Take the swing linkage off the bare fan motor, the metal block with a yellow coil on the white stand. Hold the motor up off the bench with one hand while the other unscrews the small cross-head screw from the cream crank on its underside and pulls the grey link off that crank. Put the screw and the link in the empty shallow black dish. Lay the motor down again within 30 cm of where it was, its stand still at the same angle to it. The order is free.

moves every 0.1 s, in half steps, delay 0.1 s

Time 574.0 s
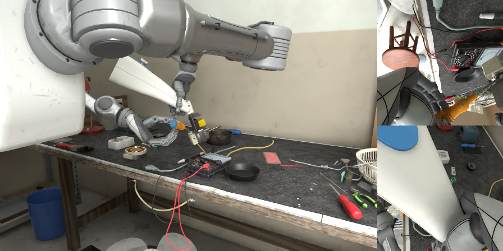C513 R489541493498588453468544584004t518542630i525566633m506559631r489567629e543490419 L487550473596475493478408533017t515469633i526437635m507433634r489435630e363505519

Rt491524489 L528488486489468497500t495462483
Rt491524489 L531488489487466496500t495462483
Rt491524489 L533486491487464496500t495462483
Rt491524489 L533486493487464496500t495462483
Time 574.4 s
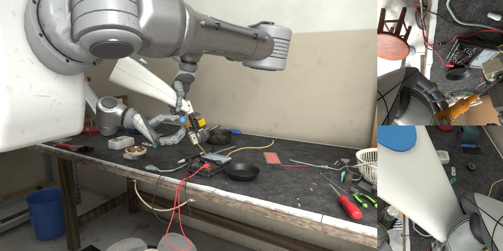C513 R489541493498589454468543584004t518542630i525566633m506559631r489567629e543490419 L493547472595473517469411534017t515469633i526437635m507433634r489435630e378500520

Rt491524489 L534486495487466496500t495462483
Rt491524490 L533486499487466496500t495462483
R497492497501502499500t491524490 L530486499487466496500t495462483
Rt491524489 L525488500489470497500t495462483e550524479
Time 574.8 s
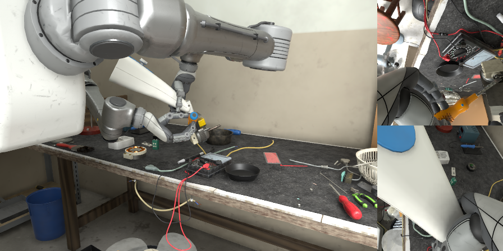C513 R489541493497589454468543584004t518542630i525566633m506559631r489567629e543490419 L500545473587473541459415532017t515469633i526437635m507433634r489435630e390506517

Rt491524489e499496501 L518490502492476497500t495462483e540514484
Rt491524489 L510492502t495462483e520510489
Rt491523489 Lt495462483e504506496
Rt491523489 L497498500499498499500t495462483
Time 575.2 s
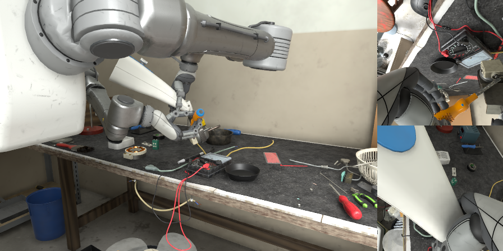C513 R489541493497588453467543584004t518543630i525566633m506559631r489567629e543490419 L503544474581475554454417530017t515469633i526437635m507433634r489435630e399510513

Rt491523490 Lt495462483
Rt491523490 Lt495462483
Rt491523490 L497500500501502499500t495462483
Rt491524489 L487502498504512499500t495462483
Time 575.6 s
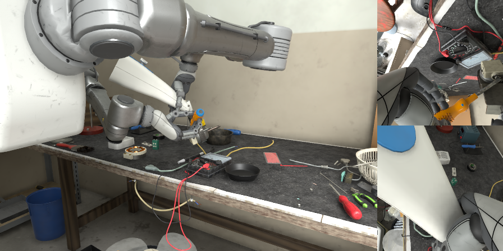C513 R489541493497588453467543584004t518543630i525566633m506559631r489567629e543490419 L503544474580475554454417531017t515469633i526437635m507433634r489435630e399510513

Rt491524489 L477504497507522502500t495462483
Rt491523490 L470506495508528503500t495462483
Rt491523490 L470504495510526502500t495462483
Rt491523490 L479496495506516500500t495463483
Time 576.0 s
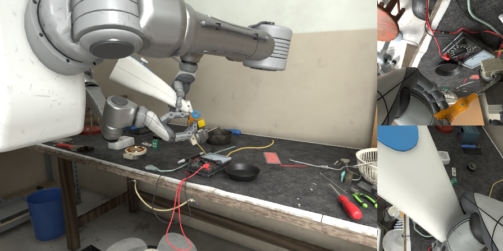C513 R489541493497588453467543584004t518543630i525566633m506559631r489567629e543490419 L500545473587474543458415533017t515469633i526437635m507433634r489435630e393507516

Rt491524489 L487490496503508500500t495463484
Rt491524489 L489490494503508500500t495463484
Rt491524489 L483494494506514500500t495463484
Rt491524489 L476498498508522503500t495463484
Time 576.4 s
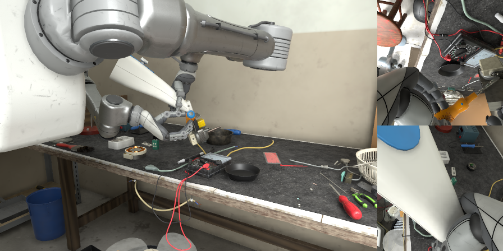C513 R489541493496588453468543584004t518543630i525566633m506559631r489567629e543490419 L496544472590473533462414533017t516468633i526437635m507433634r489435630e388504518

Rt491524489 L470502501511528503500t495463484
Rt491524489 L467506504511534503500t495463484e440470513
Rt491524489 L466510505513536502500t495463484
Rt491524489 L465508507514538503500t495463484
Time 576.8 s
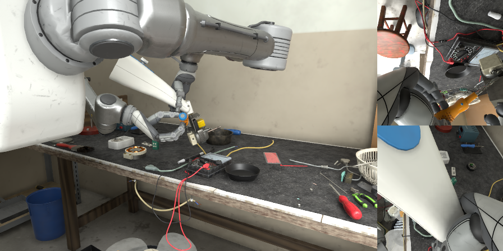C513 R489540493497588453468543584004t518542630i525566633m506559631r489567629e543490419 L491545472595473513470411534017t516468633i526437635m507433634r489435630e378499520

Rt491524489 L466508508513536504500t495463484
Rt491524489 L469506508511534503500t495463484
Rt491524489 L474508508511530503500t495463484r501506498
Rt491524489 L471512519514528506500t495463484
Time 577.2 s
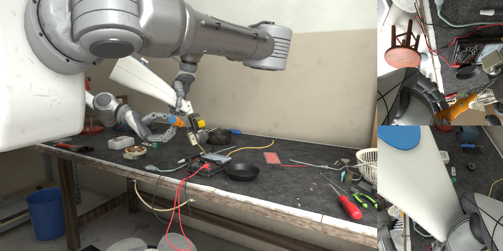C513 R489541493497588453468543584004t518542630i525566633m506559631r489567629e543490419 L485547472596475487480408533017t516468633i526437635m507433634r489435630e362502520

Rt491524489 L467510524515530504500t495463484
Rt491524489 L469506522513534502500t495463484
R501492499t491524489 L473504521511536500500t495463484
Rt491524489 L476502521513536502500t495463484
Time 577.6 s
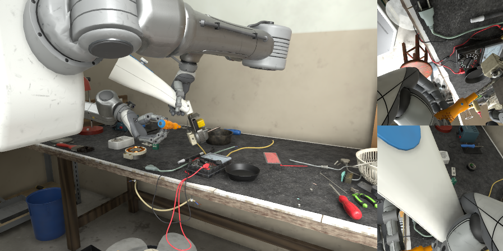C513 R488540493497588453468543584004t518542630i525566633m506559631r489567629e543490419 L479549476592480467489405528017t516468633i526437635m507433634r490435631e345524509

Rt491524489 L477502522513536502500t495463484
Rt491524489i499490497 L480500525513536502500t495463484
Rt491524489 L481502527511536503500t495463484m499515493
Rt491524489 L483500528513536504500t495463484
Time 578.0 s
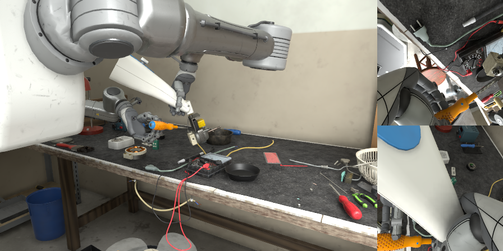C513 R489541493497588453468543584004t518542630i525565632m506559631r489567629e543490419 L473551481579486440498402520017t516468633i526437635m507433634r490435631e345525509

R499492499t491524489i499491498 L485500528514534503500t495463484
Rt491524489 L488500531514534503500t495463484
Rt491524489 L490500532514536503500t495463484
Rt491524489 L492498532513536504500t495463484
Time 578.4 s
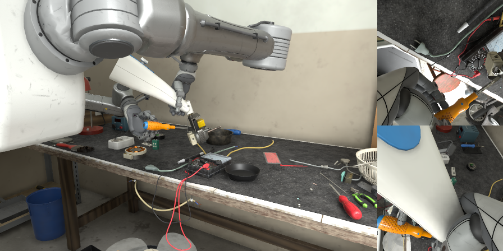C513 R489541493497588453468543584004t518542630i525566633m506559631r489567629e543490419 L469552487562494422504401511017t516468633i526437635m507433634r490435631e352521512

Rt491524489 L495496532513536504500t495463484
R500492497t491524489 L498496533514534503500t495463484
Rt491524489 L501496530514532503500t495463484
Rt491524489 L501496521511526503500t495463484
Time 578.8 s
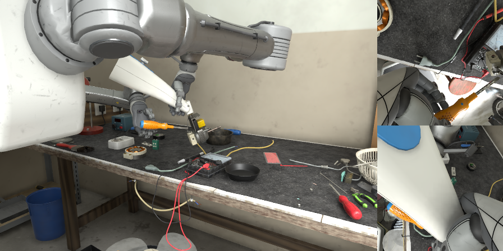C513 R489541493497588453468543584004t518542630i525566633m506559631r489567629e543490419 L467552494541502409508400501017t516468633i526437635m507433634r490435631e363516516

Rt491524489 L500496508t495463484
Rt491524489 Lt495463484
Rt491524489 Lt495463484
Rt491524489 Lt495463484
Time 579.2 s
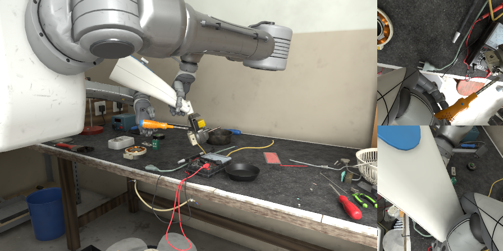C513 R489541493497588453468543584004t518542630i525566633m506559631r489567629e543490419 L466552497532506406509400497017t516468633i526437635m507433634r490435631e369513517

Rt491524489 Lt495463484e509510497
Rt491524489 Lt495463484e511532489
Rt491524489 Lt495463484e512552480
Rt491524489 Lt495463484e514558475
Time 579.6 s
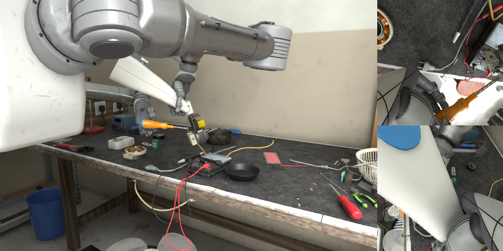C513 R489541493497588453468543584004t518542630i525566633m506559631r489567629e543490419 L467552497532506406509400497017t516468633i526437635m507433634r490435631e369516516

Rt491524489 Lt495463484e519558473
Rt491524489 Lt495463484e523556472
Rt491524489 Lt495463484e524554471
Rt491524489 Lt495463484e522536479
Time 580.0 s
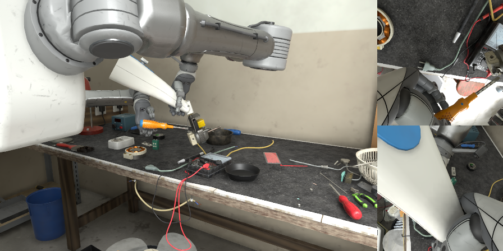C513 R489541493497588453468543584004t518542630i525566633m506559631r489567629e543490419 L466552497533506406509400497017t516468633i526437635m507433634r490435631e371527511

Rt491524489 Lt495463484
Rt491524489 Lt495463484
Rt491524489 Lt495463484
Rt491524489 Lt496463484
Rt491524489 Lt496463484
Rt491524489 L499500499503500500500t496463484
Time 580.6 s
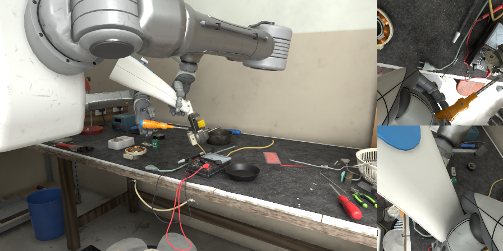C513 R489541493497588453468543584004t518542630i525566633m506559631r489567629e543490419 L467552497532506406509400497017t516468633i526437635m507433634r490435631e372532508

Rt491524489 L500502500503502500500t496463484
Rt491524489 L500502500t496463484
Rt491524489 L501502499501502501500t496463484
Rt491524489 Lt496463484
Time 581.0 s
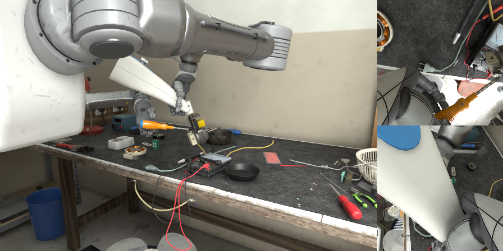C513 R489541493497588453468543584004t518542630i525566633m506559631r489567629e543490419 L467553497532507405509400496017t516468633i526437635m507433634r490435631e373532508

Rt491524489 L500500497t496463484
Rt491524489 L499500499t496463484
Rt491524489 L500500500t496463484
Rt491524489 Lt496463484
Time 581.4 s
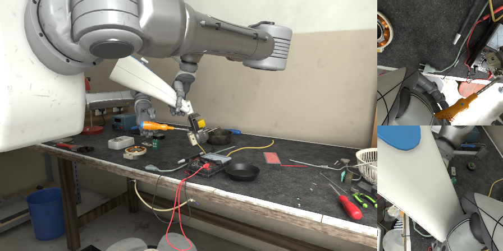C513 R489541493497588453468543584004t518542630i525566633m506559631r489567629e543490419 L467554497531507405509401495017t516468633i526437635m507433634r490435631e374532508

Rt491524489 L499498499t496463484
Rt491524489 L499498499t496463484
Rt491524489 L499500499t496463484
Rt491524489 L500500497t496463484i497513495
Rt491524489 L501500496t496463484
Rt491524489 L501500496t496463484
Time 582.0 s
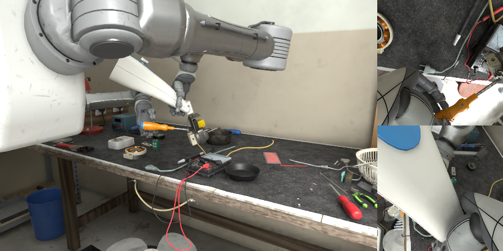C513 R489541493497588453468543584004t518542630i525566633m506559631r489567629e543490419 L467554498531507405509401495017t516468633i525437635m507433634r490434631e374532508

Rt491524489 Lt496463484
Rt491524489 Lt496463484
Rt491524489 Lt496463484
Rt491524489 Lt496463484
Rt491524489 L497496497t496463484
Rt491524489 L496494499t496463484
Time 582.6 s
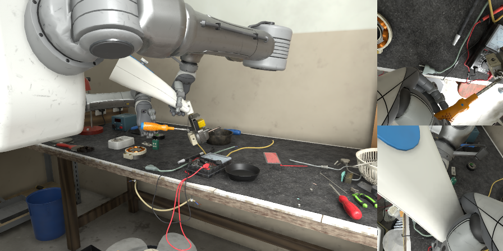C513 R489541493497588453468544584004t518542630i525566633m506559631r489567629e543490419 L467554497531507405509401495017t516468633i525437635m507433634r490434631e374532508

Rt491524489 L497494500t496463484
Rt491524489 L497496500t496463484
Rt491524489 L499496499t496463484
Rt491524489 L499496499t496463484
Rt491524489 Lt496463484
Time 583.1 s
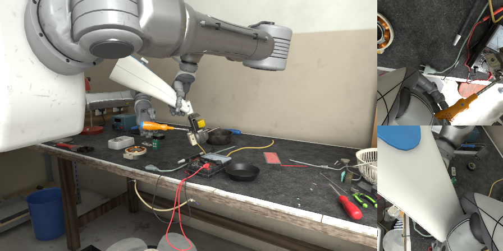C513 R489541493497588453468543584004t518542630i525566633m506559631r489567629e543490419 L467554498531507405509401495017t516468633i525437635m507433634r490434631e374531509

Rt491524489 Lt496463484
Rt491524489 L499500496t496463484
Rt491524489 Lt496463484i498514495
Rt491524489 L500500494t496463484
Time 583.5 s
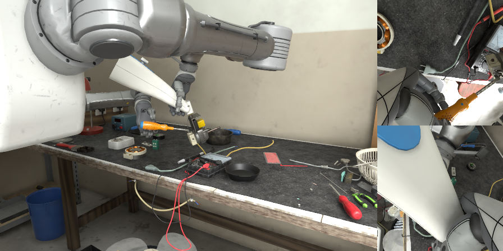C513 R489541493497588453468543584004t518542630i525566633m506559631r489567629e543490419 L467554498531507405509401495017t516468633i525437635m507433634r490435631e374531509

Rt491524489 L501500496t496463484
Rt491524489 L501500496t496463484
Rt491524489 Lt496463484
Rt491524489 Lt496463484r499506497
Rt491524489 Lt496463484
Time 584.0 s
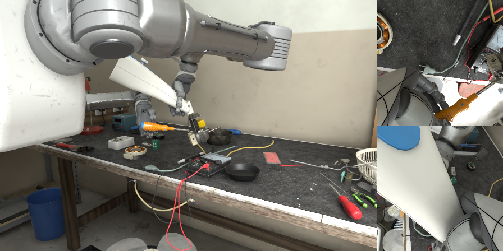C513 R489541493497588453468544584004t518542630i525566633m506559631r489567629e543490419 L467554498531507405509401495017t516468633i525437635m507433634r490435631e374532508

Rt491524489 L499498496500498500500t496463484
Rt491524489 L499498487497490500500t496463484
Rt491524489 L499500476493480498500t495463484
Rt491524489 L500500466490472498500t495463484r500505498
Rt491524489 L502500462489468497500t495463484
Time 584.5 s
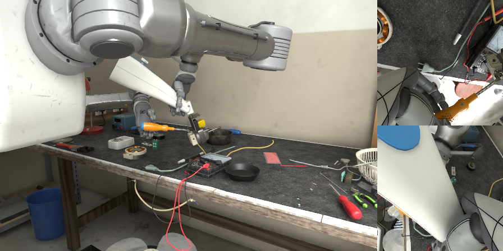C513 R489541493497588453468544584004t518542630i525566633m506559631r489567629e543490419 L467554496538505408509400498017t516468633i525437635m507433634r489435630e370534507

Rt491524489 L505500459487464496500t495463484i498513495
Rt491524489 L508500459486464497500t495463484
Rt491524489 L509498461486464497500t495463484
Rt491524489 L513496462486464497500t495462484
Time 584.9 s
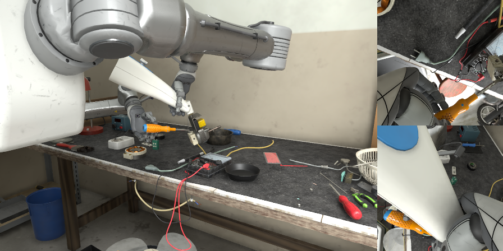C513 R489541493497588453468544584004t518542630i525566633m506559631r489567629e543490419 L469555489559497419506400508017t515469633i525437635m507433634r489435630e360543501

Rt491524489 L516496462485464496500t495462484
Rt491524489 L517494463485464496500t495462484e478544454
Rt491524489 L519494465486464497500t495462483
Rt491524489 L522494465486464497500t495462483
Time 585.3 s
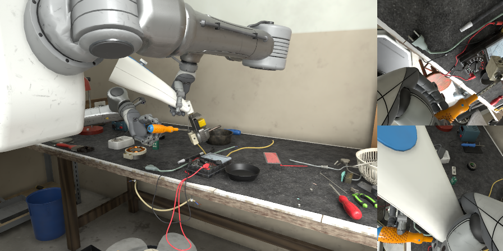C513 R489541493497588453468544584004t518542630i525566633m506559631r489566629e543490419 L473554483575490435501401516017t515469634i525437635m507433634r489435630e353551492

Rt491524489 L523492466487464496500t495462483
Rt491524489 L524490468486464494500t495462483r500504499
Rt491524489 L526490472486464494500t495462483
Rt491524489 L526490475487466496500t495462483
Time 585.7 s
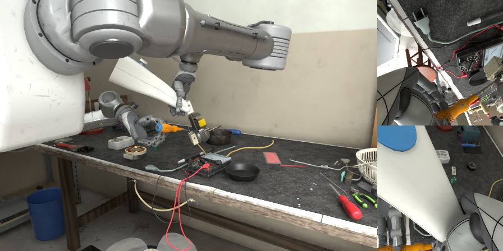C513 R489541493497588453468544584004t518542630i525566633m506559631r489566629e543490419 L478552477590482461491404525017t515469634i525437635m507433634r489435630e350558484

Rt491524489 L526490478489470497500t495462483
Rt491524489 L526490481489472497500t495462483
Rt491524489 L523490483489472497500t495462483
Rt491524489 L524490485489474497500t495462483
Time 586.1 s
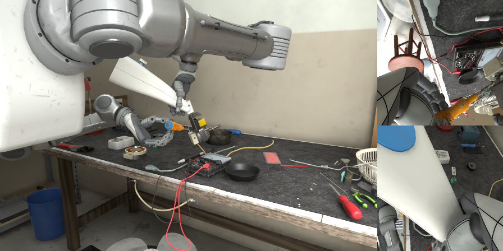C513 R489541493498588453468544584004t518543630i525566633m506559631r489566629e543490419 L484550474596477484483406530017t515469634i525437635m507433634r489435630e351562478

Rt491524489 L526490486489472497500t495462483
Rt491524489 L528488486487470496500t495462483
Rt491524489 L531486486487466496500t495462483
Rt491524489 L534488489487464496500t495462483
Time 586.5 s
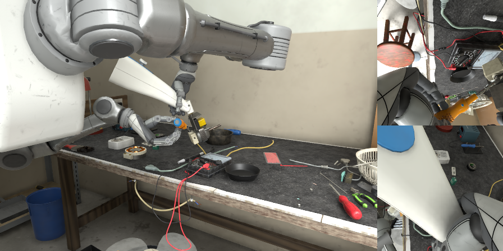C513 R489541493498588453468544584004t518543630i525566633m506559631r489567629e543490419 L489549473597475502475409532017t515469634i525437635m507433634r489435630e356568470

Rt491524489 L534486492487464496500t495462483
Rt491524489 L534486495487466496500t495462483
Rt491524489 L530488496489468497500t495462483
Rt491524489 L523488500492474497500t495462483
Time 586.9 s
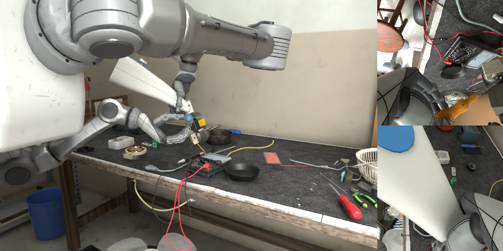C513 R489541493497588453468543584004t518543630i525566633m506559631r489567629e543490419 L496546472591473531463413533017t515469634i525437635m507433634r489435630e368576452

Rt491524489 L511492500494484497500t495462483
Rt491523489 L503496500t495462483
Rt491523489 Lt495462483
Rt491523489 Lt495462483
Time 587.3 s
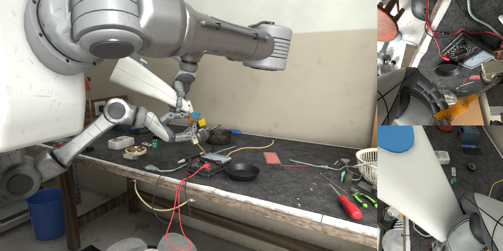C513 R489541493497589454467543584004t518543630i525566633m506559631r489567629e543490419 L499545473586474543458415532017t515469634i525437635m507433634r489435630e375579442

Rt491523490 L497498500500502500500t495462483
Rt491523490 L489502497504512501500t495462483
Rt491523490 L479504498507522502500t495462483e455484577
Rt491523489 L470506501510526502500t495462483e441474597
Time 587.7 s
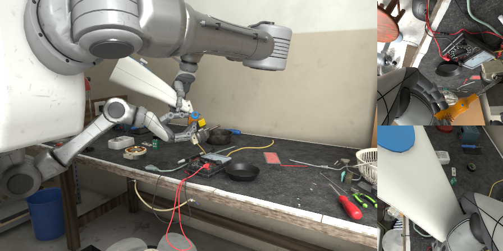C513 R489541493497589454467543584004t518543630i525566633m506559631r489567629e543490419 L499545472588474540460414532017t515468634i525437635m507433634r489435630e374578444

Rt491524489 L469504502510526502500t495462483
Rt491523490 L477498500507518502500t494463483
Rt491523490 L487490496t494463483
Rt491523490 L489488494503508500500t494463483i498514494
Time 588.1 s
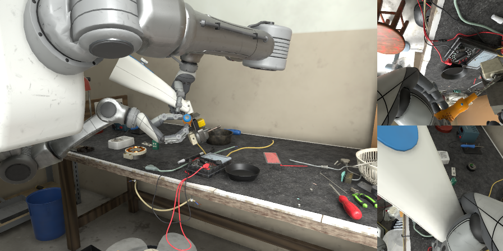C513 R489541493497588453468543584004t518543630i525566633m506559631r489567629e543490419 L494546472593474525466412533017t516468633i525436635m507433634r489434630e364574460

Rt491524489 L485492496506514500500t494463483
Rt491524489 L476500501510522502500t494463483
Rt491524489 L469506505511530503500t494463484
Rt491524489 L463508511513536502500t494463484
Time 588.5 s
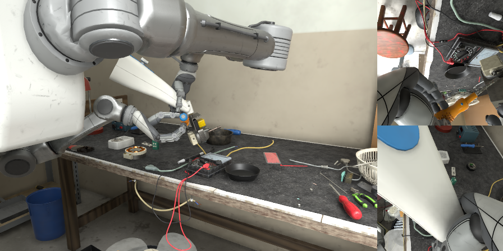C513 R489541493496588453468543584004t518543630i525566633m506559631r489567629e543490419 L491545471595474515470410533017t516468633i525436635m507433634r489434630e360570467

Rt491524489 L463508514514538503500t494463484
Rt491524489 L463508516514540503500t494463484
Rt491524489 L464506518514540503500t494463484
Rt491524489 L466508522514538503500t494463484e481454549
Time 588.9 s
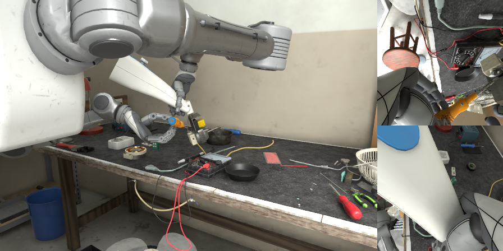C513 R489541493497588453468543584004t518543630i525566633m506559631r489567629e543490419 L484548473596476488481407531017t516468633i525436635m507433634r489434630e350559482

Rt491524489 L469506522514538503500t494463484e492462541
Rt491524489 L470506524514538503500t494463483m499516492e502470534
Rt491524489 L471504525514540503500t494463483e512474530
Rt491524489 L473502529514538503500t494463484e519472531
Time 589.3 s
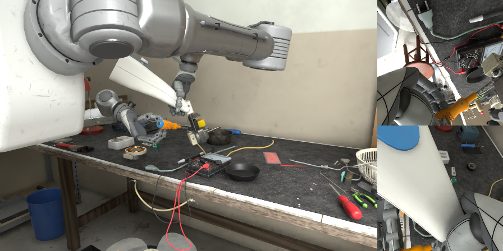C513 R489541493497588453468543584004t518543630i525566633m506559631r489567629e543490419 L478550476591480464490404527017t516468633i525436635m507433634r489434630e347551491

Rt491524489 L477500531514538503500t494463484
Rt491524489 L480502531514538503500t494463483
Rt491524489 L481500532514538503500t494463483
Rt491524489 L483500534515538504500t494463483
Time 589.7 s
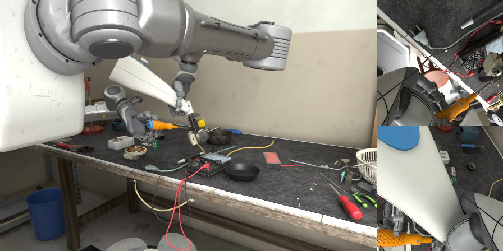C513 R489541493497588453468543584004t518543630i525566633m506559631r489567629e543490419 L472551483576488436500402518017t516468633i525436635m506433634r489434630e350545497

Rt491524489 L487498535515538504500t494463483
Rt491524489 L490498535514538506500t494463483
Rt491524489 L492498535514538506500t494463483
Rt491524489 L495498535515538504500t494463483
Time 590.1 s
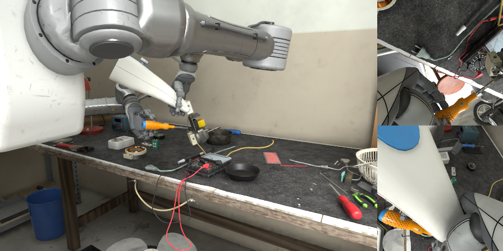C513 R489541493497588453468543584004t518543630i525566633m506559631r489567629e543490419 L468552490556497417506400507017t516468633i525436635m506433634r489434630e359537505

Rt491524489 L500496534514538503500t493463483
Rt491524489 L502496534514536503500t493464483
Rt491524489 L502496531513532504500t493463483
Rt491524489 L503494517508520503500t493464484
